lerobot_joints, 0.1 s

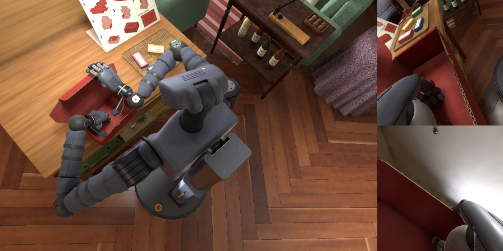R joints 75 11 -105 112 -34 -91 100, 532 103 1014, 88 25 -40, 38 11 92, 13, tips 15 37 122, 21 66 125, 4 66 125, -13 64 122, -28 67 110. L joints 17 52 -31 123 67 -73 -23, 391 187 801, -4 9 -100, -37 93 9, 41, tips 15 -19 125, 21 -74 126, 4 -75 125, -12 -75 122, -28 -77 109. Torso joints 644. Base. Camera -91 286 1917, 18 -36 -91, -66 -73 16
{"right_j1.pos": 75.3, "right_j2.pos": 11.2, "right_j3.pos": -104.6, "right_j4.pos": 112.3, "right_j5.pos": -33.7, "right_j6.pos": -91.3, "right_j7.pos": 99.9, "right_grip.pos": 14, "right_thumb_x.pos": 15.5, "right_thumb_y.pos": 37.4, "right_thumb_z.pos": 121.8, "right_index_x.pos": 21.3, "right_index_y.pos": 65.6, "right_index_z.pos": 125.4, "right_middle_x.pos": 3.8, "right_middle_y.pos": 66.0, "right_middle_z.pos": 124.7, "right_ring_x.pos": -12.6, "right_ring_y.pos": 64.0, "right_ring_z.pos": 121.9, "right_little_x.pos": -27.9, "right_little_y.pos": 66.5, "right_little_z.pos": 110.1, "left_j1.pos": 17.3, "left_j2.pos": 52.0, "left_j3.pos": -30.7, "left_j4.pos": 123.4, "left_j5.pos": 67.3, "left_j6.pos": -73.4, "left_j7.pos": -23.2, "left_grip.pos": 42, "left_thumb_x.pos": 14.5, "left_thumb_y.pos": -18.9, "left_thumb_z.pos": 124.7, "left_index_x.pos": 20.8, "left_index_y.pos": -74.5, "left_index_z.pos": 125.9, "left_middle_x.pos": 3.8, "left_middle_y.pos": -74.5, "left_middle_z.pos": 125.3, "left_ring_x.pos": -12.2, "left_ring_y.pos": -74.9, "left_ring_z.pos": 121.8, "left_little_x.pos": -27.8, "left_little_y.pos": -76.6, "left_little_z.pos": 109.4, "t1.pos": 644.3, "forward.pos": 0.0, "left.pos": 0.0, "turn_left.pos": 0.0}

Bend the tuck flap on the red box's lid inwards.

{"right_j1.pos": 77.2, "right_j2.pos": 15.0, "right_j3.pos": -101.1, "right_j4.pos": 119.6, "right_j5.pos": -25.4, "right_j6.pos": -89.7, "right_j7.pos": 95.9, "right_grip.pos": 52, "right_thumb_x.pos": 15.5, "right_thumb_y.pos": 17.1, "right_thumb_z.pos": 124.3, "right_index_x.pos": 20.3, "right_index_y.pos": 86.6, "right_index_z.pos": 124.4, "right_middle_x.pos": 3.8, "right_middle_y.pos": 79.0, "right_middle_z.pos": 125.7, "right_ring_x.pos": -11.8, "right_ring_y.pos": 76.3, "right_ring_z.pos": 122.1, "right_little_x.pos": -27.9, "right_little_y.pos": 81.5, "right_little_z.pos": 109.0, "left_j1.pos": 17.5, "left_j2.pos": 51.4, "left_j3.pos": -31.9, "left_j4.pos": 122.6, "left_j5.pos": 65.8, "left_j6.pos": -74.1, "left_j7.pos": -23.1, "left_grip.pos": 49, "left_thumb_x.pos": 14.6, "left_thumb_y.pos": -19.0, "left_thumb_z.pos": 124.7, "left_index_x.pos": 21.3, "left_index_y.pos": -86.4, "left_index_z.pos": 127.0, "left_middle_x.pos": 3.6, "left_middle_y.pos": -74.1, "left_middle_z.pos": 125.3, "left_ring_x.pos": -12.2, "left_ring_y.pos": -74.9, "left_ring_z.pos": 121.7, "left_little_x.pos": -27.8, "left_little_y.pos": -76.8, "left_little_z.pos": 109.4, "t1.pos": 643.7, "forward.pos": 0.0, "left.pos": 0.0, "turn_left.pos": 0.0}
